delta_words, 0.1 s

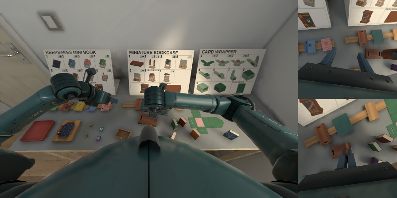R 33 423 275, 8 92 37, 98 0 -21, 5. L -196 375 316, 21 85 48, 94 -3 -35, 66. Base. Head 0 50. Camera 540, 0 76 65, 100 0 0

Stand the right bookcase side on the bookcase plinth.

R right 1 down 4 tipaway 0 close 5 L left 12 down 6 tipnear 4 ccw 4 tipleft 3 B500500500
